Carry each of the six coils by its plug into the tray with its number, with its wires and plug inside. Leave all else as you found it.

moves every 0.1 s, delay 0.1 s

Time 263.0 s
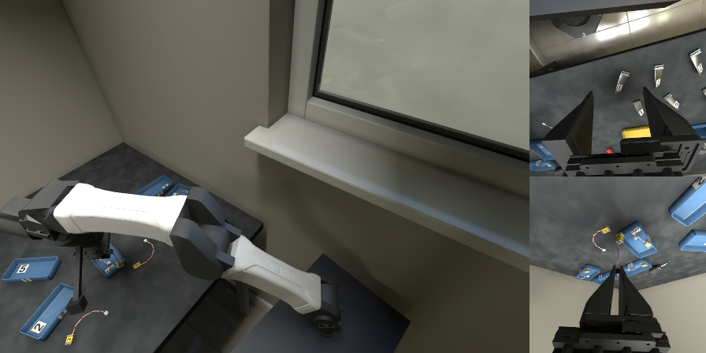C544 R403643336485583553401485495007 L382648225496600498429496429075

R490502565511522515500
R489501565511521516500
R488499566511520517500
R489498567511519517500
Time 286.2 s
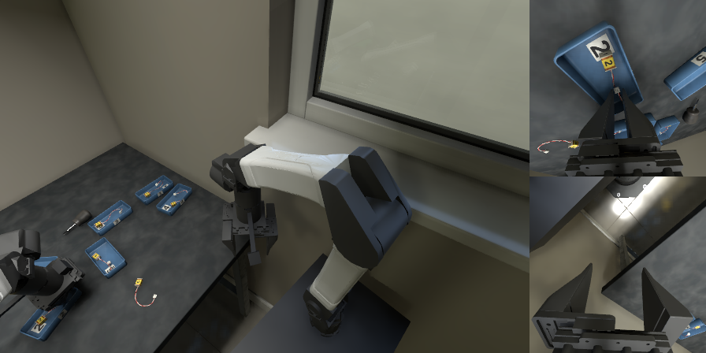C544 R489647333500600499400500495075 L369671315490594533421473555014

L515469498501496499503
L526468500500493497500
L537471502499490496500
L549482504498487495500
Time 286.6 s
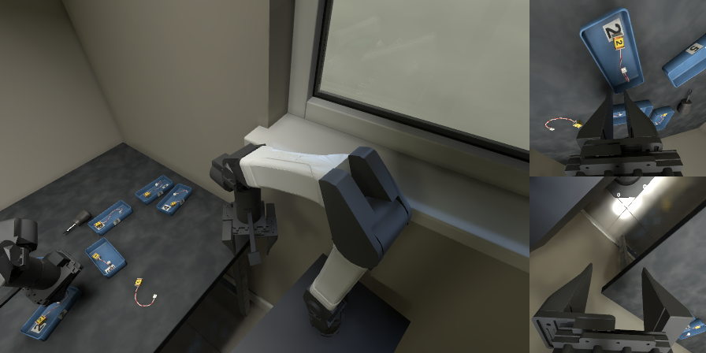C544 R489647333500600499400500495075 L378661315491595531415476547017

L557495504496485493505
L562502504496483493500
L564505504496482494500
L563511504496483494500
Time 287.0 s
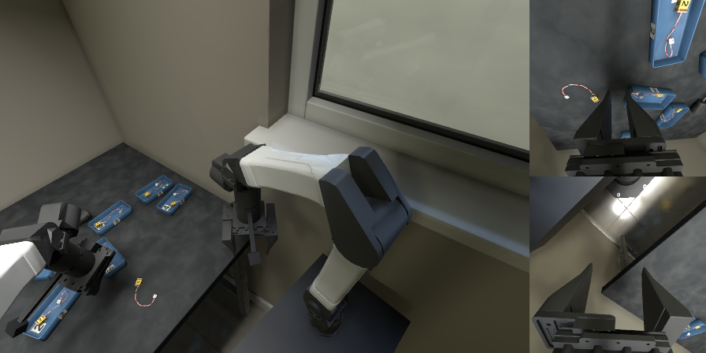C544 R489647333500600499400500495075 L401660317493597525405486528022

L559517505496484494503
L551519504496486495500
L543518503496488497500
L531515503498492498500
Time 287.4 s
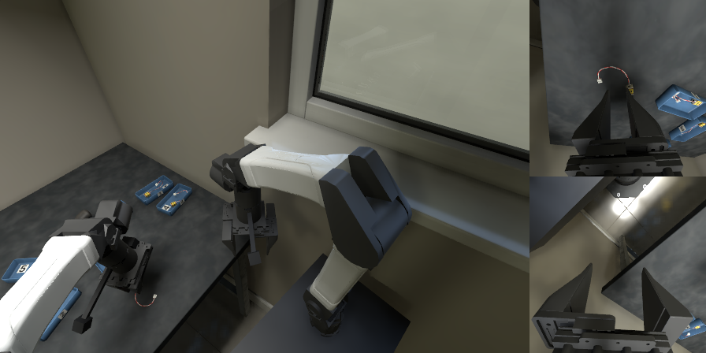C544 R489647332500600499400500495075 L422666319496598519401494510025

L519512502499494499500
L511508501499497499500
hold
L501503500
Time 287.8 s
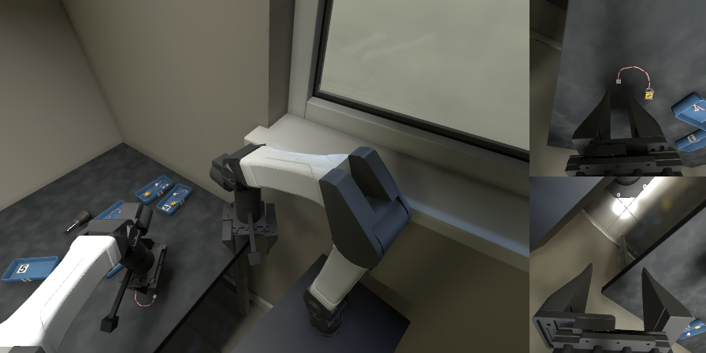C544 R489647333500600499400500495075 L427669319496598518400495505025

hold
L499503500
L498507501500500500500
L498510502502500500500
L498514502
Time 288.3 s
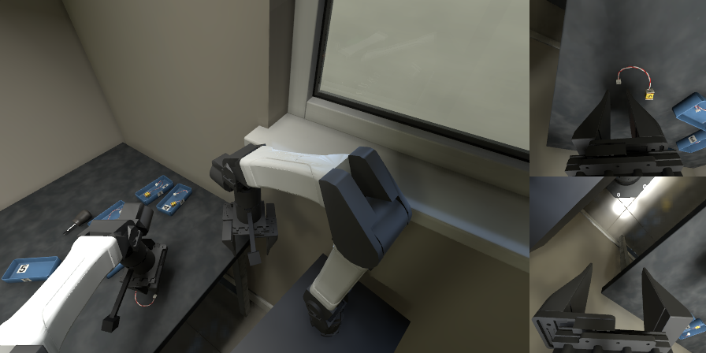C544 R489647333500600499400500495075 L426671320496598520400495505025

L499515500
L499514500499500500500
L498513499
L498511499
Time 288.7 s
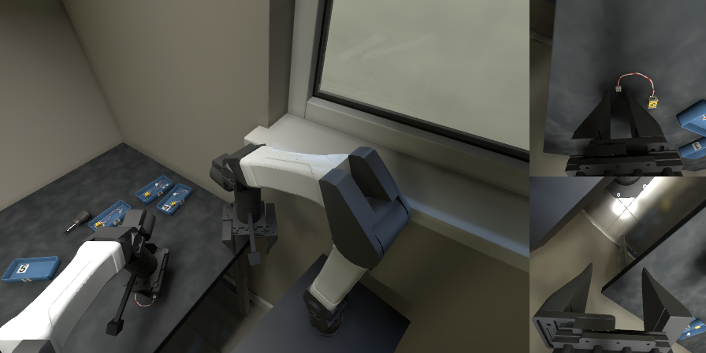C544 R489647333500600499400500495075 L426676320496598519400495505025

L498508499
hold
hold
L498505498499499500482
hold
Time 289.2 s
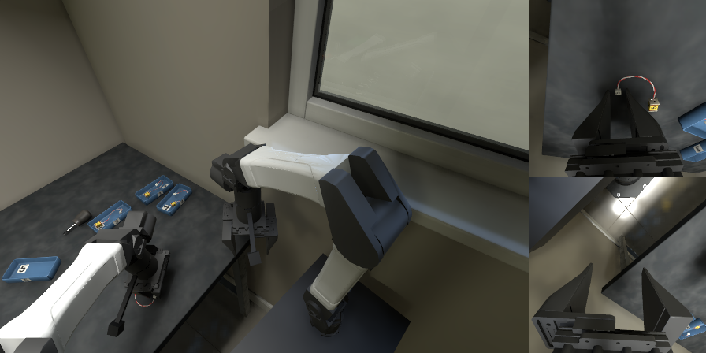C544 R489647333500600499400500495075 L426676320496598520400495505020

L499506498
L499506498499500500497
hold
hold
hold
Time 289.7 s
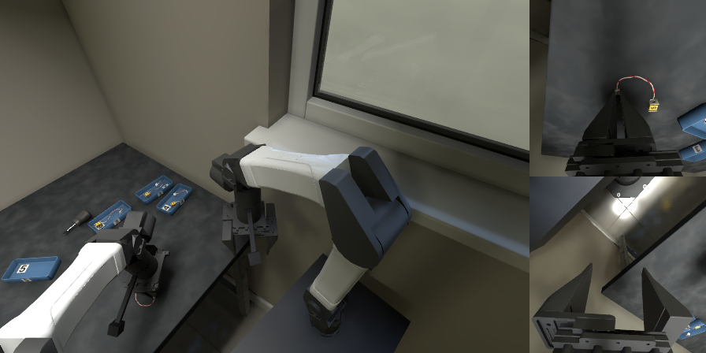C544 R489647333500600499400500495075 L426676320496598520400495504007

hold
L500495500500500500500
L500484502501500500500
L494477505502501500500
L490473508503502501500
L485470513504503502500
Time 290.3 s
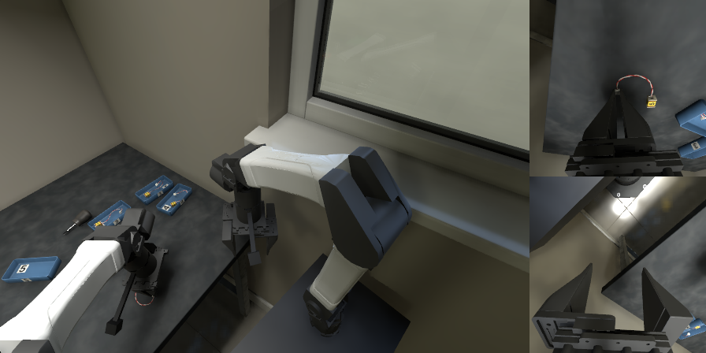C544 R489647333500600499400500495075 L425672320496598520400495505007

L480469516506504503500
L477471518507505505500
L476472517507505506500
L480465517510506506500
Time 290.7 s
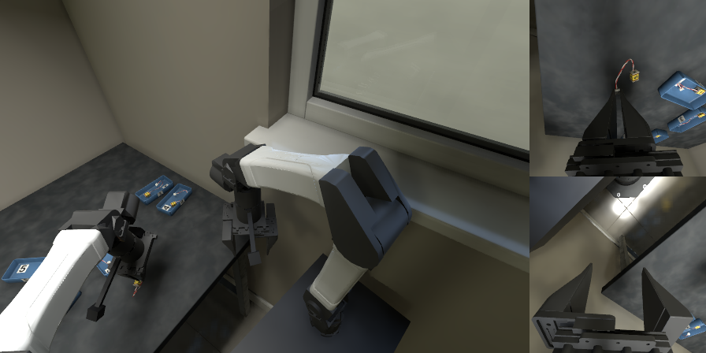C544 R489647333500600499400500495075 L418660327493596528401489510007

L483459514512506507500
L482460509511506507500
L477463507509506507500
L469469504508506507500
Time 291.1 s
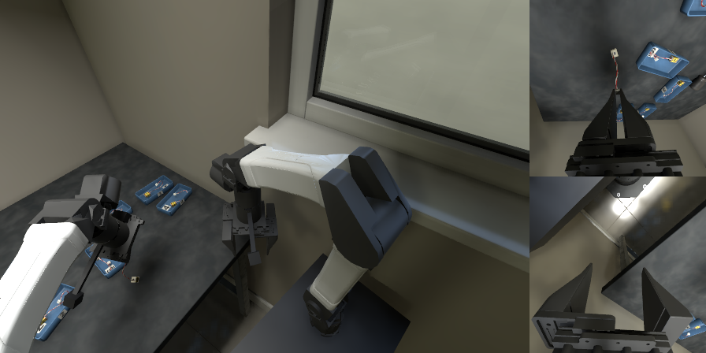C544 R489647333500600499400500495075 L411646332488590542404479516007

L462476504509506508500
L451483507510506508500
L443490511509506508500
L436498512508505508500
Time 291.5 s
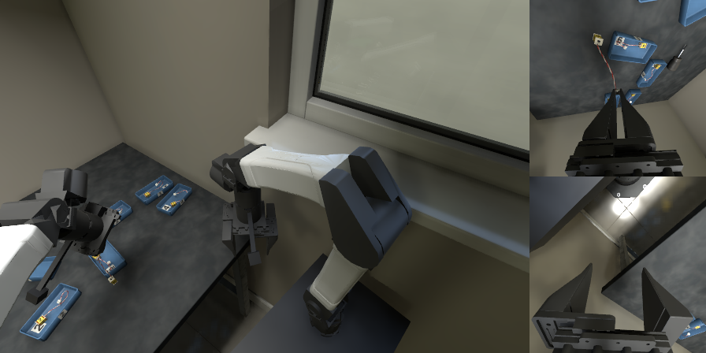C544 R489647333500600499400500495075 L395639334483583553408467521007

L434503510507505508500
L433505510507505508500
L435505511507505508500
L442504510506505508500
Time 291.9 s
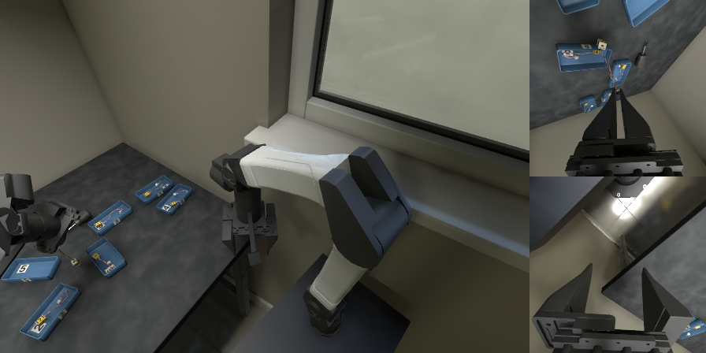C544 R489647333500600499400500495075 L369638338478575563414455523007

L450502509506504507500
L462500507505502505500
L472498506504502504500
L483498503
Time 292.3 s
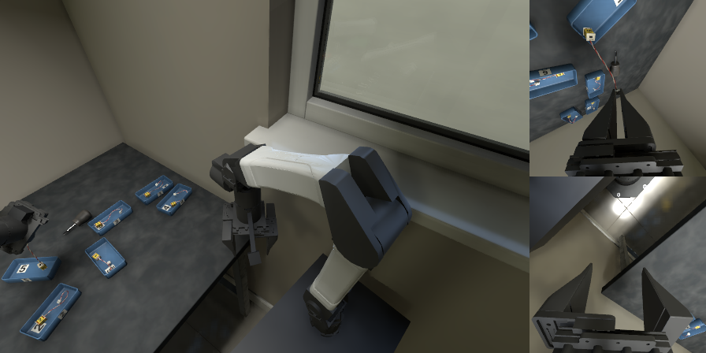C544 R489647333500600499400500495075 L352639341475568569419447523007

hold
hold
hold
hold
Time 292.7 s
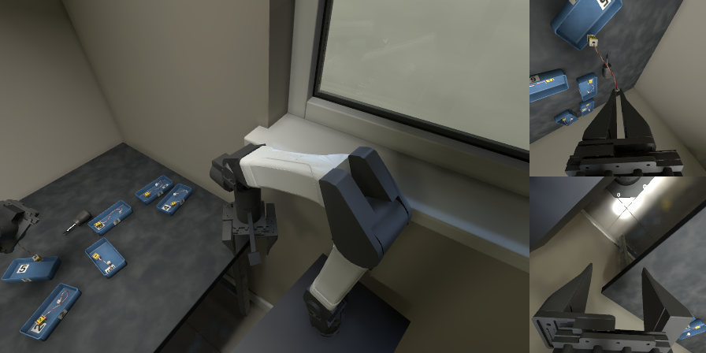C544 R489647332500600499400500495075 L349638342474567570420445523007

L500502501
hold
hold
hold
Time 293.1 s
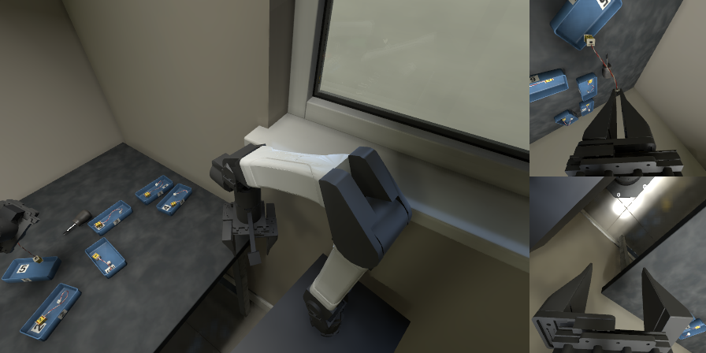C544 R489647333500600499400500495075 L349638342474567570420445523007

hold
hold
hold
L500506500
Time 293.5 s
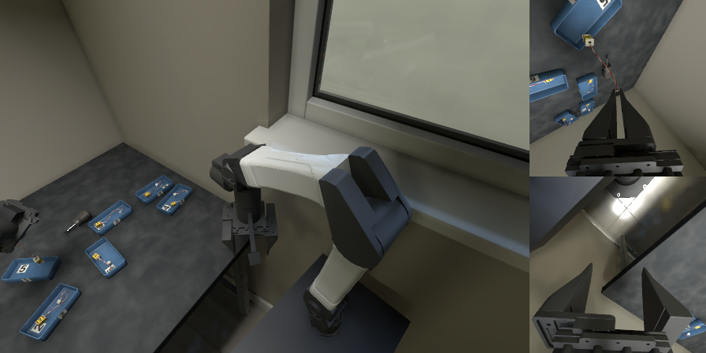C544 R489647332500600499400500495075 L349638342474567570420445523007

L500511499500500500500
L501523499
L499530499500500499500
L494531499500499499500
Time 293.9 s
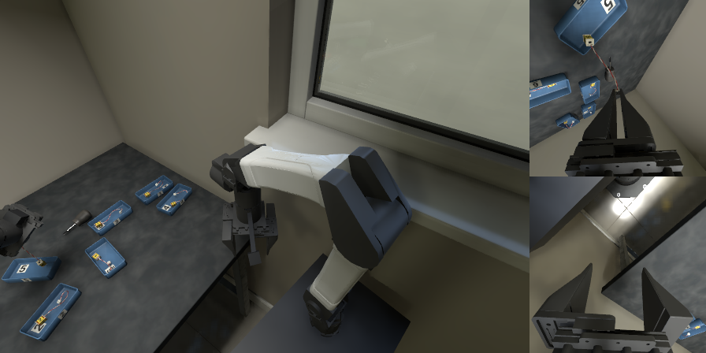C544 R489647333500600499400500495075 L348646341474567569420445523007

L486527499501497498500
L475524498502495498500
L469524496502493498500
L467524494502493497500
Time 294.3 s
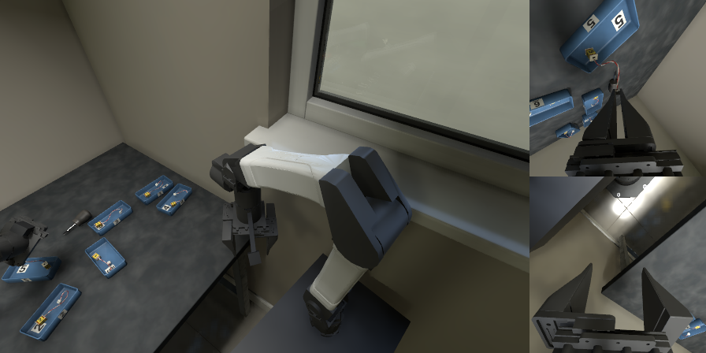C544 R489647333500600499400500495075 L342655341473567569418447519007

L469523494503493496500
L471520496504490496500
L475516497506487495500
L480512498508483493500
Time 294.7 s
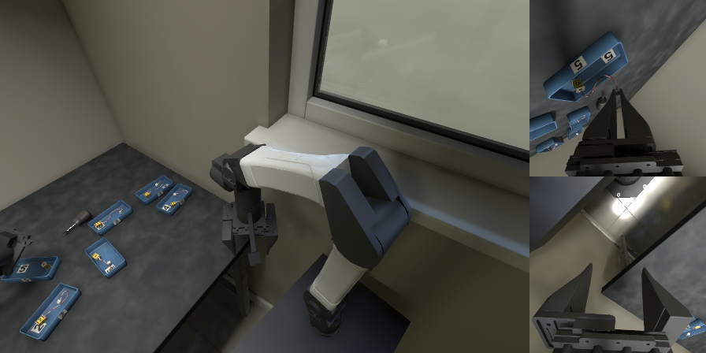C544 R489647333500600499400500495075 L330662339467565569414450506007

L490511498508481491500
L500510499506481491500
L508510498504483491500
L516515499501486491500
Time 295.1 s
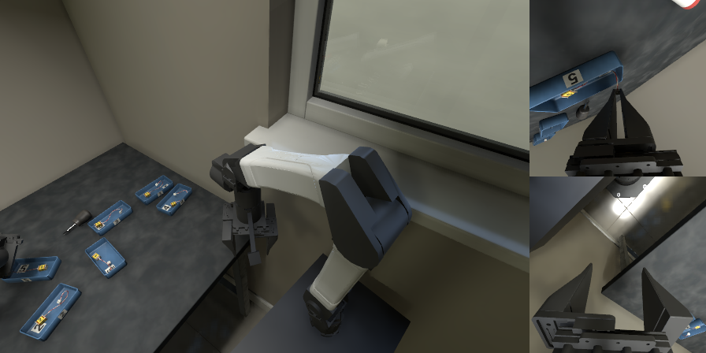C544 R489647332500600499400500495075 L328666338458563566410461480007

L519520498499490492500
L516516500499494495500
L510512500499496497500
L505505501
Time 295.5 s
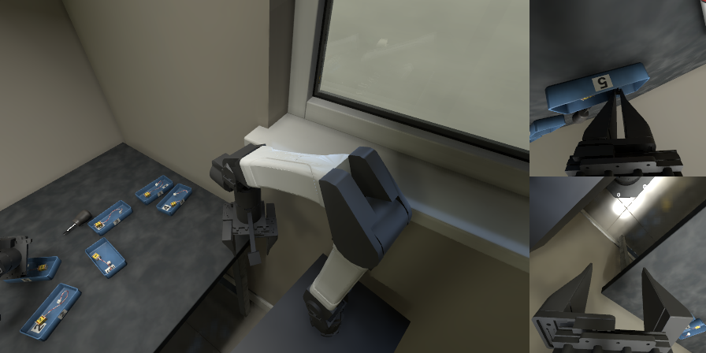C544 R489647333500600499400500495075 L334672338456567560410469469007

L502502501500499499500
hold
hold
L500500500500500500500
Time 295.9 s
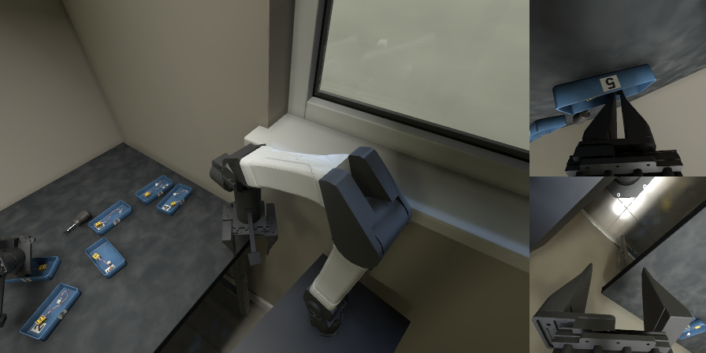C544 R489647332500600499400500495075 L334671338456567560410469468007

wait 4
L501501500500500500507
hold
hold
hold
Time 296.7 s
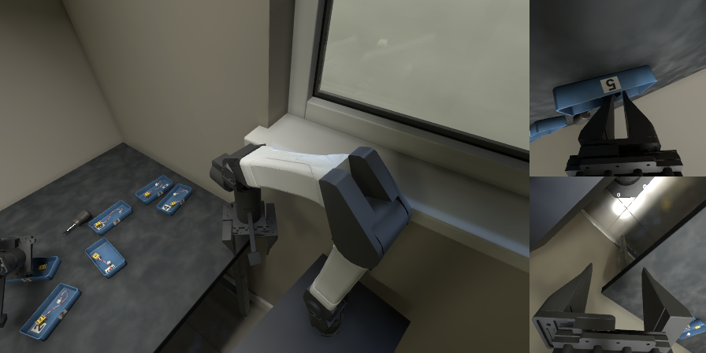C544 R489647332500600499400500495075 L334672338456567560410469468014

L501495499
L503486496
L506478490499501499505
L507474481497500498500
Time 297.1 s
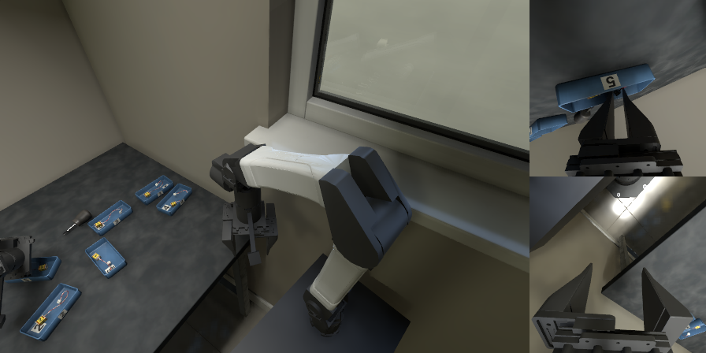C544 R489647332500600499400500495075 L335669336456568559410470468019

L512473473494500496507
L516473462491500494500
L518474452488500492510
L519479445485500491500
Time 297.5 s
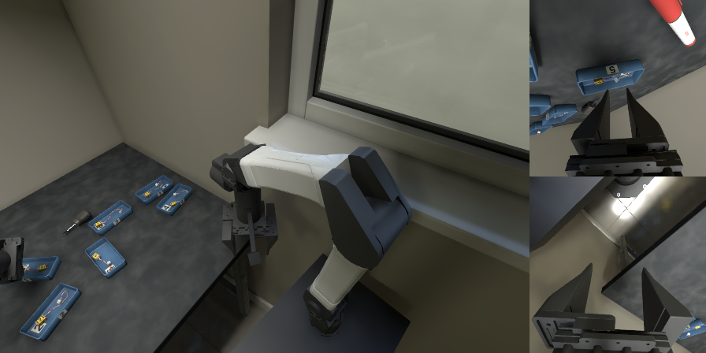C544 R489647332500600499400500495075 L341659323462577551408473472036

L520483440484500490510
L522485437483500489500
L523484437483500489509
L524483437484501490500
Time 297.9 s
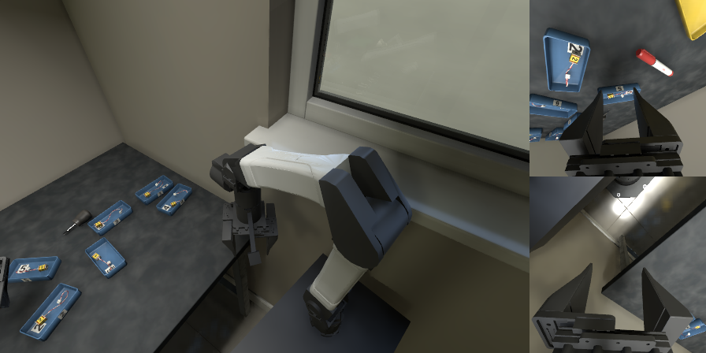C544 R489647333500600499400500495075 L349653299474591532405481477055

L524483437484501490510
L522482438484500489500
L519483442484500490507
L516486449486500491500
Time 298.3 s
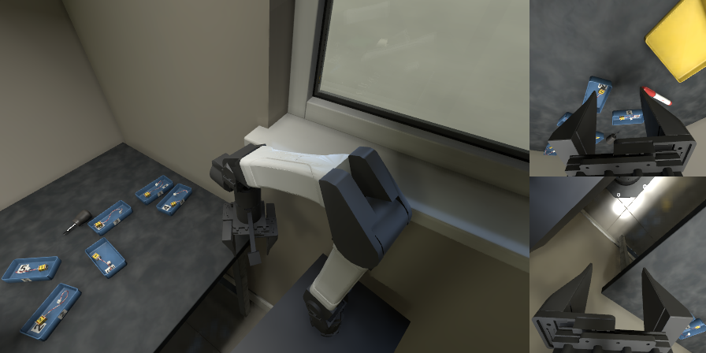C544 R489647332500600499400500495075 L357647275487599511403490480072

L514489458489500493503
L511491469492500495500
L508494479495500497500
L504496489
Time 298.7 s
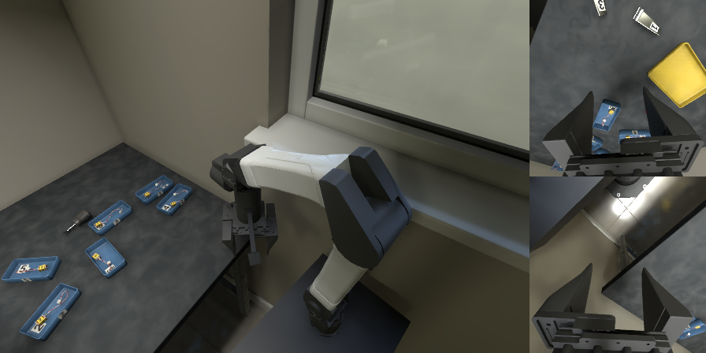C544 R489647333500600499400500495075 L362644263495600499402495481075

L501498496499500500500
hold
hold
hold
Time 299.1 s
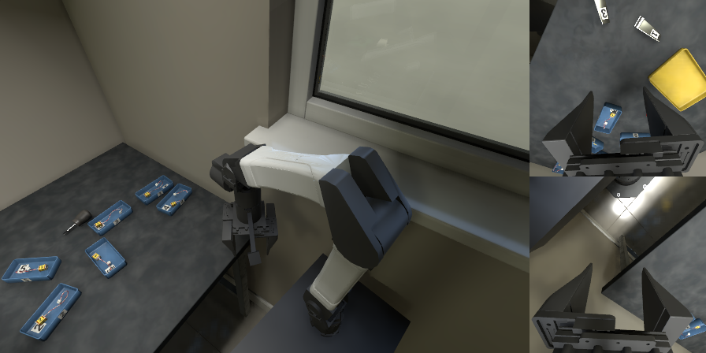C544 R489647332500600499400500495075 L363644262495600498402495481075

hold
hold
hold
hold
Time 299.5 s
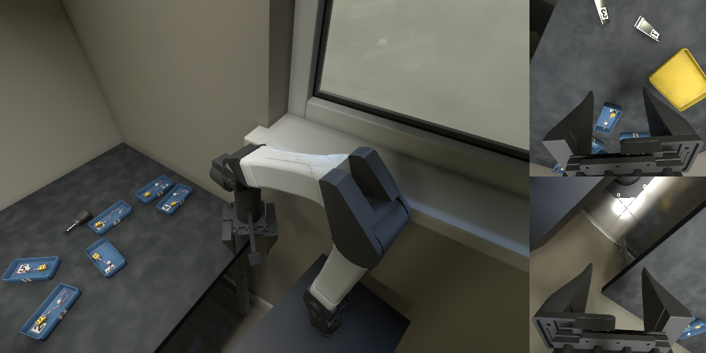C544 R489647332500600499400500495075 L362644262495600498402495481075

hold
hold
hold
hold
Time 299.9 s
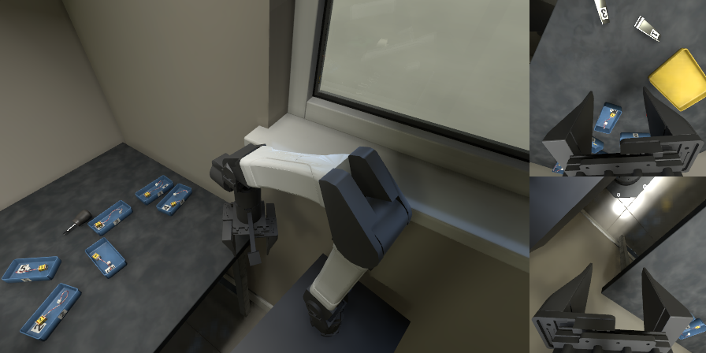C544 R489647332500600499400500495075 L362644262495600498402495481075

done
